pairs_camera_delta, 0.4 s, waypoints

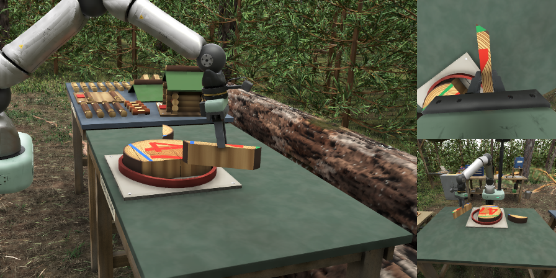R 36 7 1193, 13 96 25, -16 27 -95, 24. Base. Camera 497, 4 -96 -28

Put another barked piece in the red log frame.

position x=-103 y=-21 z=+78 rotation rx=+1.0 ry=-25.8 rz=-7.0 grip=-10
